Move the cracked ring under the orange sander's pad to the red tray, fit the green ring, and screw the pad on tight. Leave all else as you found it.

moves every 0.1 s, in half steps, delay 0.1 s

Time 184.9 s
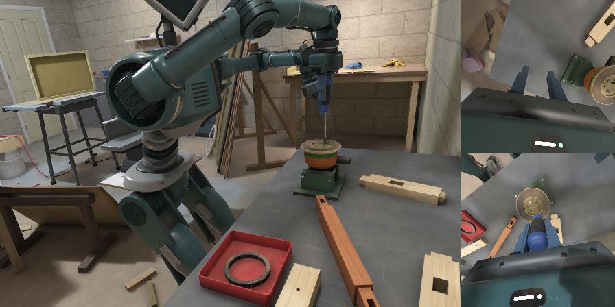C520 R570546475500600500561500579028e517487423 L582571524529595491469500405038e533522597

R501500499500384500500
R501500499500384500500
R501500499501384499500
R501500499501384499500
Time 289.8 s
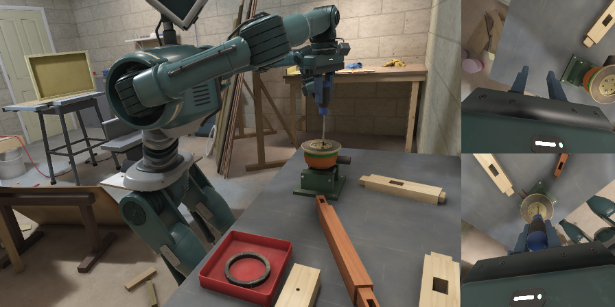C520 R567547468500600500419500441027e521501410 L582570524529595490468500405037e533523597

R500500500500384500500
R500500500500384500500
R499502501500388500500
R499508501500412500500
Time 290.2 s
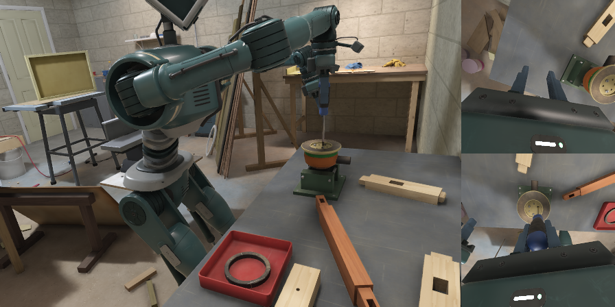C520 R567547468500600500489500401027e521503410 L582570524529595490468500405037e533523597

R500512500500450500500
R501508499500518500500
R500504500500580500500
R500504500500610500500
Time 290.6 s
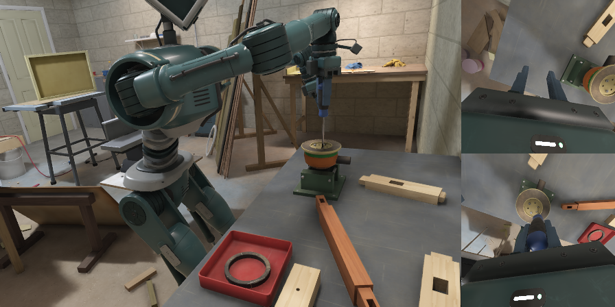C520 R566548468500600500504500400027e522505410 L582570524529595490468500405037e533523597

R501504501500618500500
R503504500500618500500
R500504500500618500500
R500504500500618500500
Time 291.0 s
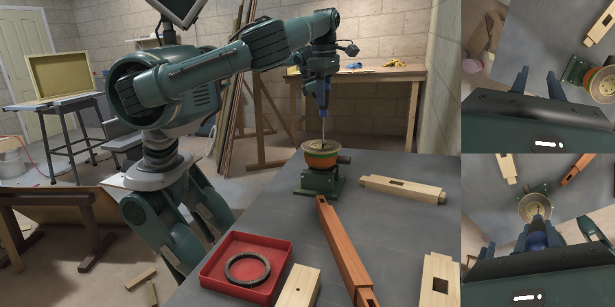C520 R567548468499600500429499429027e521503410 L582570524529595490468500405037e533523597

R500504500500618500500e494482500
R500504500500618500500
R500504500500618500500
R501504501500618500500
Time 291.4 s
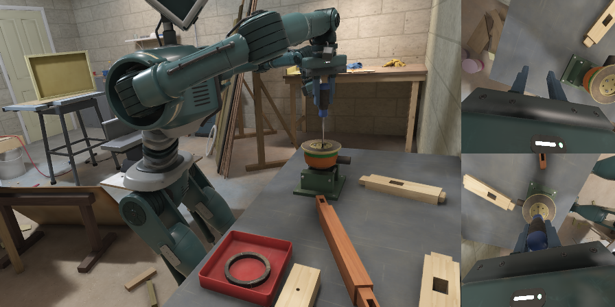C520 R566548468500600500401500516027e520499410 L582570524529595490468500405037e533523597

R501504501500618500500
R500504500499618499500
R500504500499618499500
R500504500500618500500
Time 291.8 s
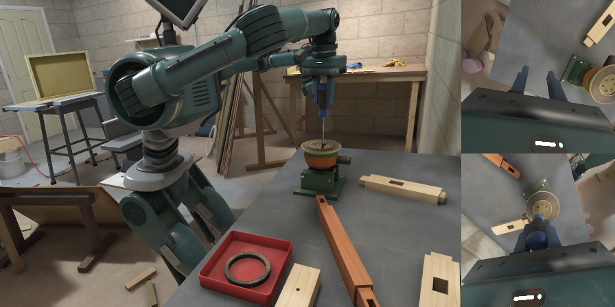C520 R566548468500600500437500578027e519497410 L582570524529595490468500405037e533523597

R503504500500618500500
R501504501500618500500e493476507
R501504501499618499500
R500504500499618499500
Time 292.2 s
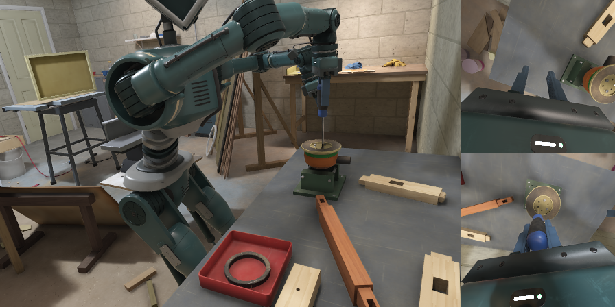C520 R566548468500600500526500597027e518492412 L582570524529595490468500405037e533523597

R500504500500618500500
R503504500500618500500
R501504501499610501500
R501504501499572499500
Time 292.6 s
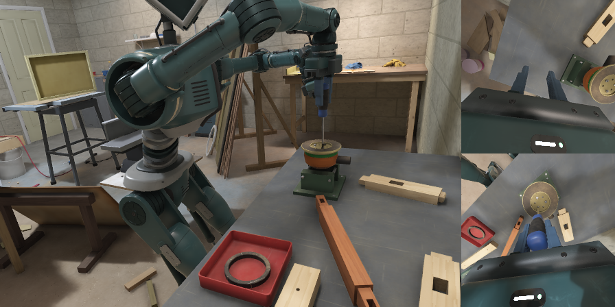C520 R566548468499600500588501547027e516488414 L582570524529595490468500405037e533523597

R500504500499530499500
hold
hold
R501496499500500500500
R501490499500492500500
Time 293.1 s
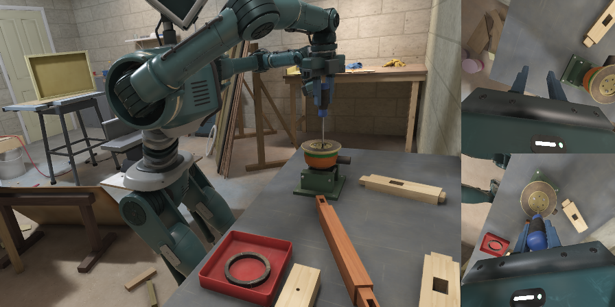C520 R566548469500600500594500535027e516487414 L582570524529595490468500405037e533523597

R500488500500458500500
R500494500500420500500
R500500500500400500500
R500500500500396500500
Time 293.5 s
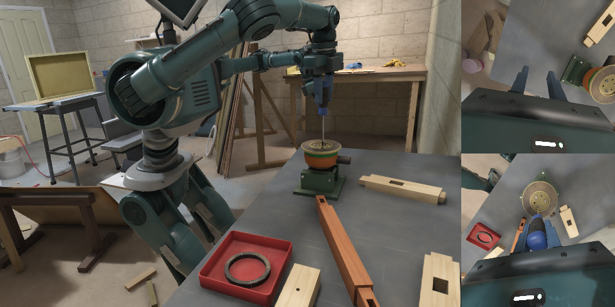C520 R566546468500600500579501561027e516488413 L582570524529595490468500405037e533523597

R500498500500394500500
R500500500500394500500
R501500499500396500500
R499500499501394501500
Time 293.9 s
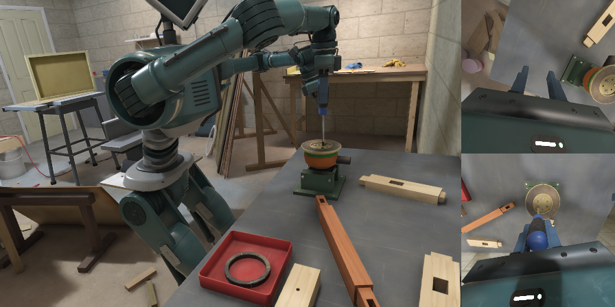C520 R567546468500600499517501599027e518493412 L582570524529595490468500405037e533523597

R500500500501394501500e503512494
R500500500500394500500
R500500500500394500500
R500500500500394500500
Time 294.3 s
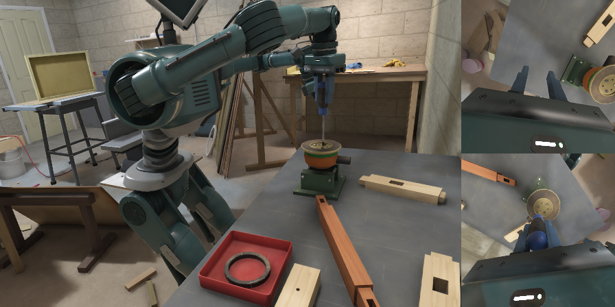C520 R566547468500600499437500578027e519496411 L582570524529595490468500405037e533523597

R500500500501394499500
R500500500500396500500
R500500500500394500500
R501502501500398500500
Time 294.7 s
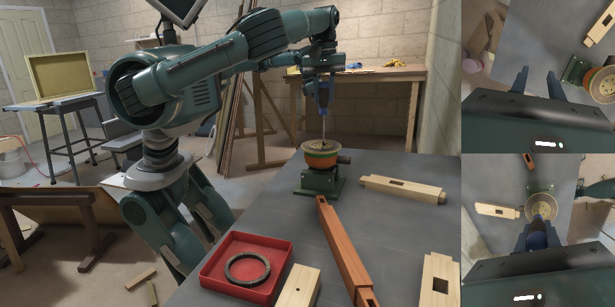C520 R567547468500600500401500513027e520500410 L582570524529595490468500405037e533523597

R500508500500420500500
R500512500500454500500
R500510500500520500500
R500504500500580500500
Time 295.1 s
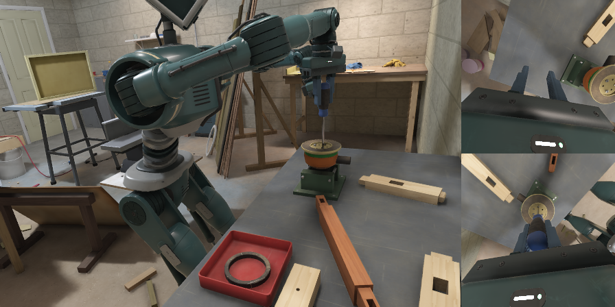C520 R566548468499600500405499468027e521502410 L582570524529595490468500405037e533523597

R500504500500610500500e494482500
R500504500500618500500
R500504500500618500500
R501504501500620500500
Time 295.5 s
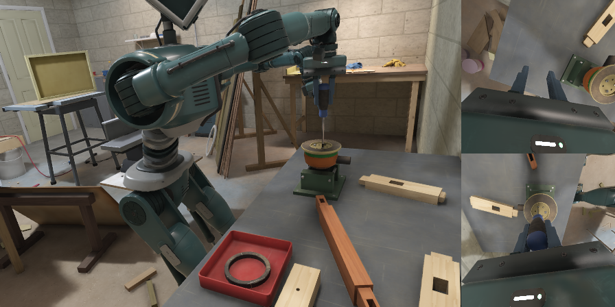C520 R566548468499600500405499532027e520499410 L582570524529595490468500405037e533523597

R501504501500620500500
R501504501499620499500
R500504500499620499500
R500504500500620500500
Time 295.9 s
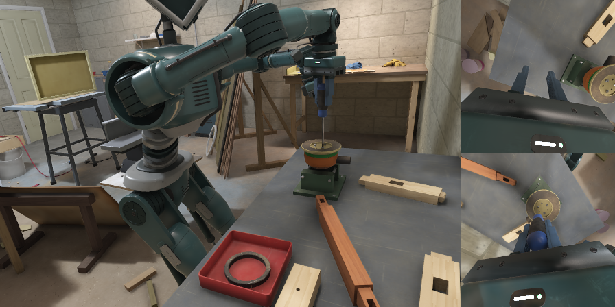C520 R566548468499600500460500592027e519496411 L582570524529595490468500405037e533523597

R500504500500620500500
R501504501500624500500e492476509
R501504501500624500500
R501504501500616500500
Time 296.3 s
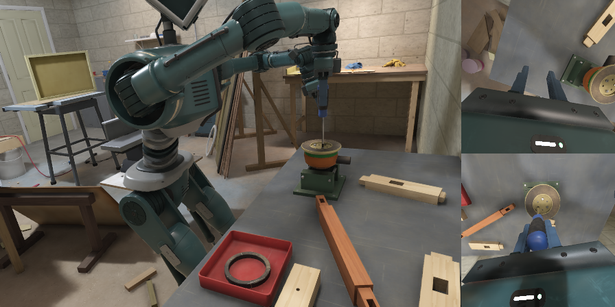C520 R566548468500600500540500592027e518492412 L582570524529595490468500405037e533523597

R501504501500578500500
hold
R501504499500514500500
hold
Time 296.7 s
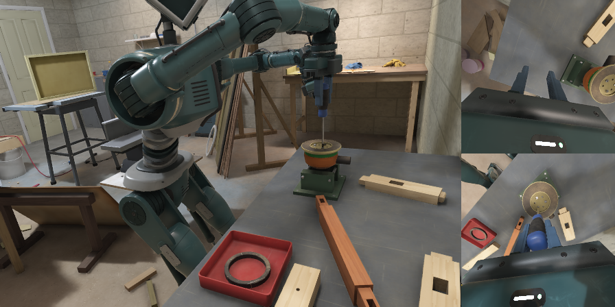C520 R566548469500600500580500560027e517489413 L582570524529595490468500405037e533523597

hold
R501504499500502500500
R501502499500496500500
R501496499500496500500
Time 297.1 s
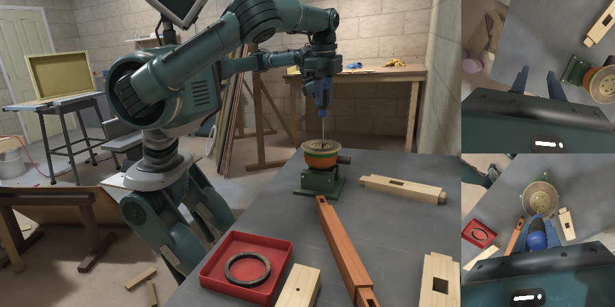C520 R566548468500600500580500560027e517490413 L582570524529595490468500405037e533523597

R500490500500490500500
R500488500500458500500
R500494500500420500500
R501500499500400500500
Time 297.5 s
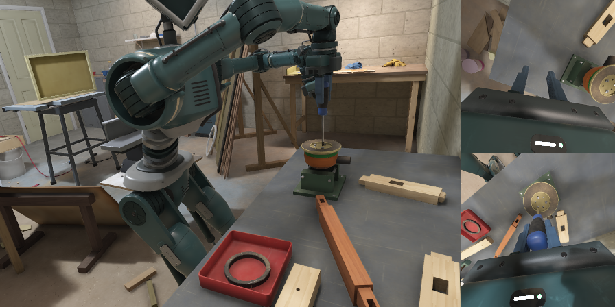C520 R566546468499600500565501576027e517490413 L582570524529595490468500405037e533523597

R501500499500396500500
R500498500501396499500
R500500500501396499500
R500500500500396500500
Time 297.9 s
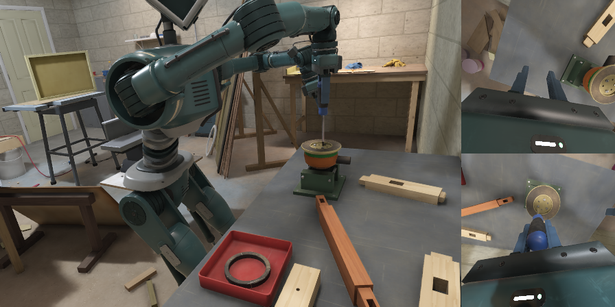C520 R567546468500600500488500599027e518494411 L582570524529595490468500405037e533523597

R500500500500394500500
R499500501500396500500
R500500500500396500500e503508500
R500500500500394500500
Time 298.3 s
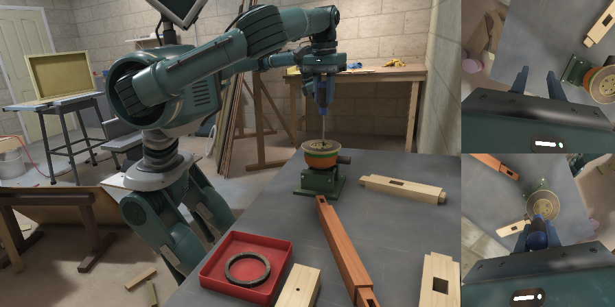C520 R566547468500600500430500571027e519497410 L582570524529595490468500405037e533523597

R500500500500394500500
R500500500500396500500
R500500500500396500500
R500500500500396500500
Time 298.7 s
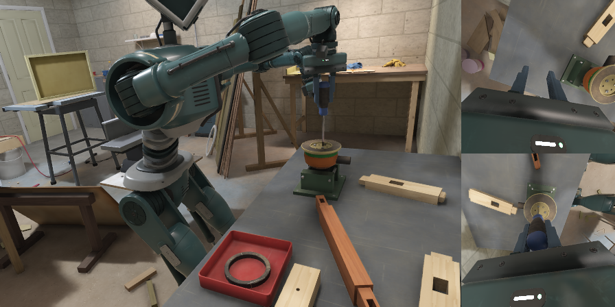C520 R567547468500600500400500494027e520500410 L582570524529595490468500405037e533523597

R500504500500400500500
R500512500500420500500
R500518500500446500500
R500514500500472500500
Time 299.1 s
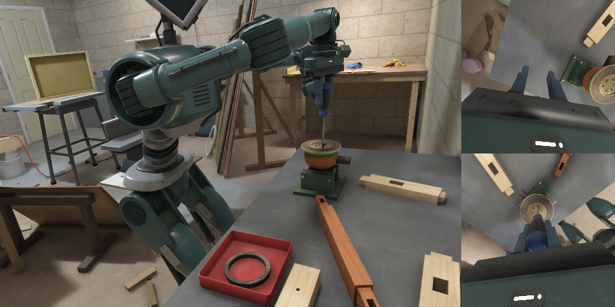C520 R566548468500600500417500444027e521503410 L582570524529595490468500405037e533523597

R501512501500490500500
hold
hold
R501512499500546500500
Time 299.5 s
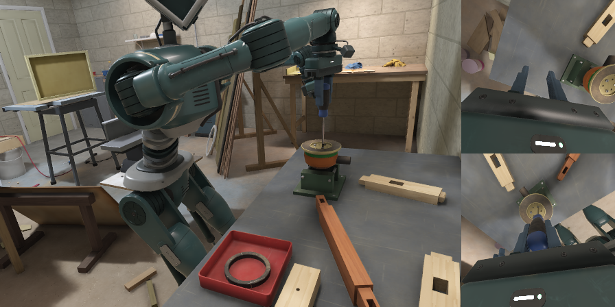C520 R566548468500600500422499437027e521503410 L582570524529595490468500405037e533523597

R501512499500590500500
R501512499500612500500
R501512499500614500500e496486499
R501512499500592500500
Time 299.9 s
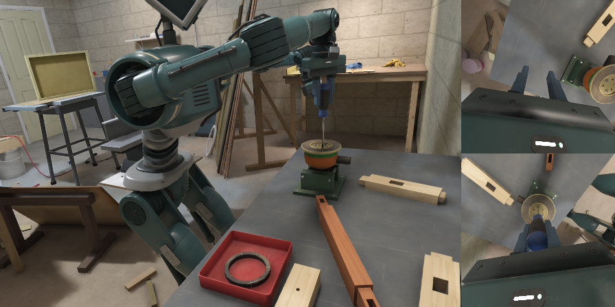C520 R566548468500600500400500496027e521501410 L582570524529595490468500405037e533523597

R503512500500566500500
R503512500500552500500
R503512500500550500500
R501512499500550500500
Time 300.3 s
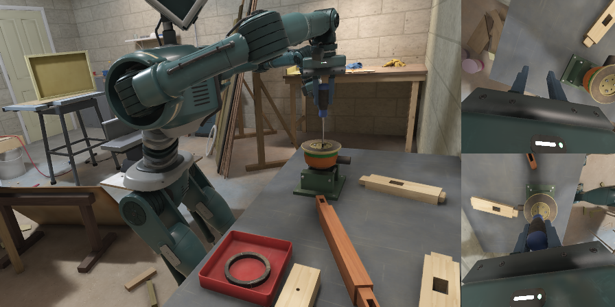C520 R566548468500600500403500526027e520500410 L582570524529595490468500405037e533523597

R501512499500550500500
R501512499500550500500
R503512500500550500500
R503512500500550500500
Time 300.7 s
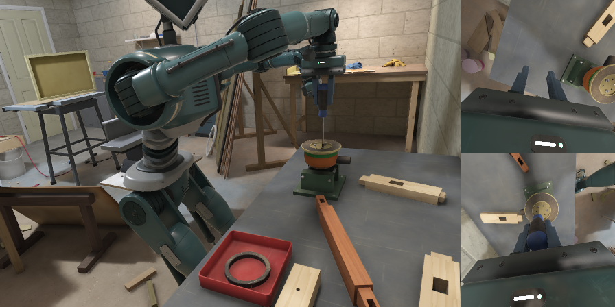C520 R566548468500600499415500553027e520499410 L582570524529595490468500405037e533523597

R501512499501550501500
R501512499501550501500
R501512499500550500500
R503512500500552500500
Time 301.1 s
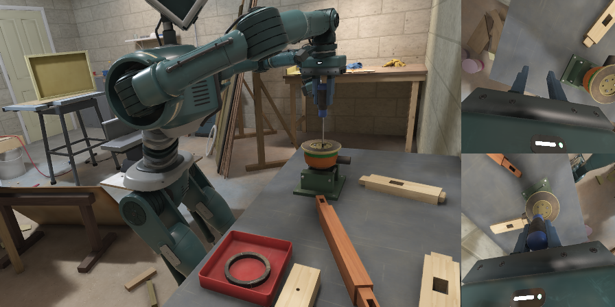C520 R566548468500600500432500573028e520498410 L582570524529595490468500405037e533523597

R501500499500494500500
R501500499
hold
hold
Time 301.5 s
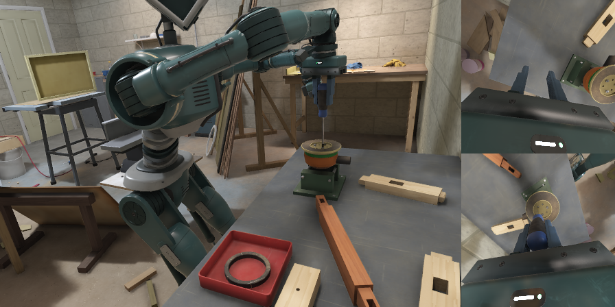C520 R566548468500600500430500571028e520498410 L582570524529595490468500405037e534523597

hold
R500490500
R500480500
R500482500
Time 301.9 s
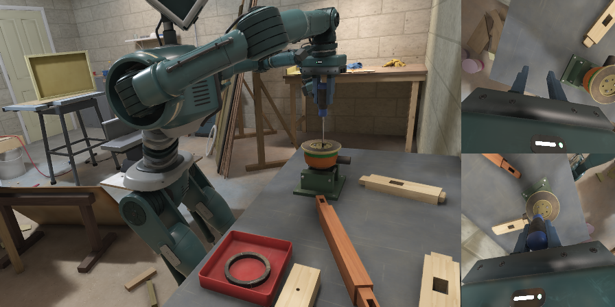C520 R566547468500600500430500571028e520498410 L582570524529595490468500405037e533523597

hold
hold
hold
R486492520500484500500
R476488538500462500500
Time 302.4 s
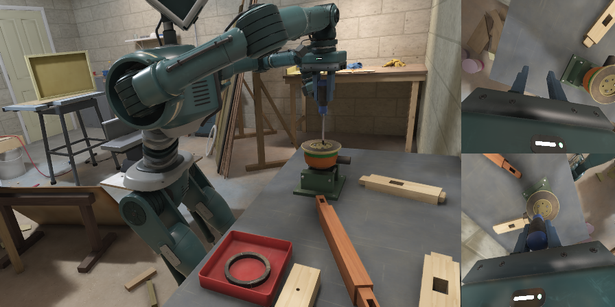C520 R566545468500600500430500571028e519497411 L582570524529595490468500405037e533523597

R479490533500432500500
R492496514500408500500
R499500501500394500500
R499500501500392500500
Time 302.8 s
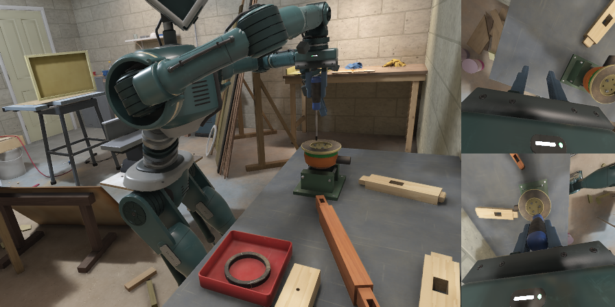C520 R563544474500600500403500525028e520498413 L582570524529595490468500405037e533523597

R500498503500392500500
R500498503500390500500
R499500501500392500500
R499500501500392500500
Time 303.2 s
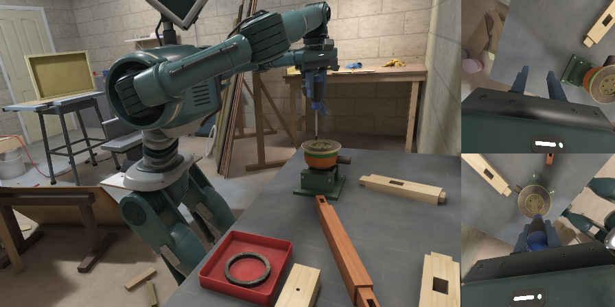C520 R563543474500600500409500458028e521500413 L582570524529595490468500405037e533523597

R499500501500390500500
R499500501500390500500
R497500503500390500500
R497500503499390499500
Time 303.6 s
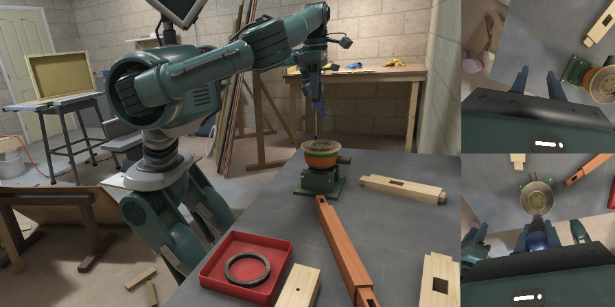C520 R562544474500600500474500403028e522504413 L582570524529595490468500405037e533523597

R499498504499392499500
R499500501500400500500
R500500500500434500500
R500500500
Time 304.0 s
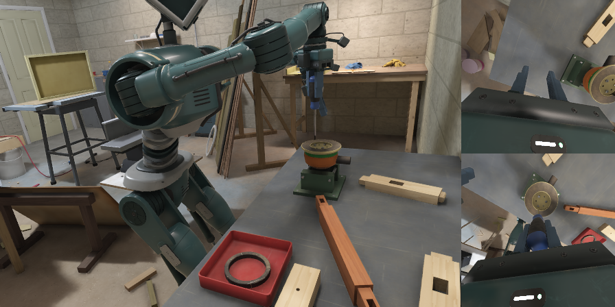C520 R562544475500600500545500411028e523505414 L582570524529595490468500405037e533523597

hold
R500500500500500500500
hold
hold
hold
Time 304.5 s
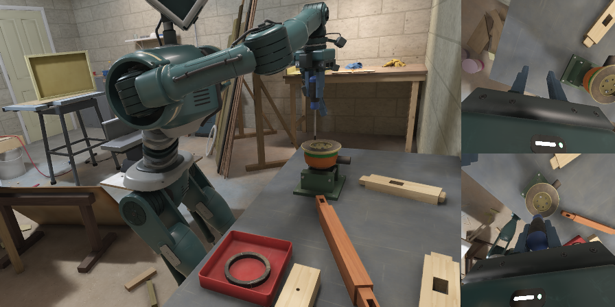C520 R562544475500600500550500413028e523505414 L582570524529595490468500405037e533523597

R500508500
R499518499
R499522499
R500520500500506500500
R500512500500546500500e500496500
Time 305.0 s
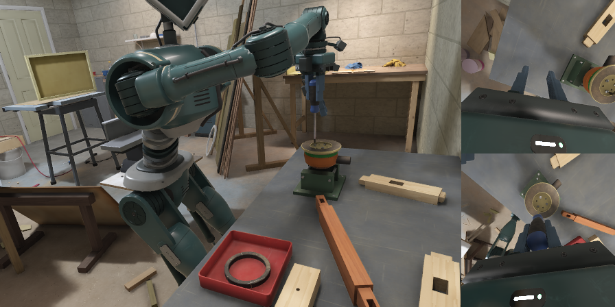C520 R562546475500600500550500413028e523507413 L582570524529595490468500405037e533523597

R500506500501588501500e499486501
R500504500501612501500
R500504500500616503500
R500504500499618501500
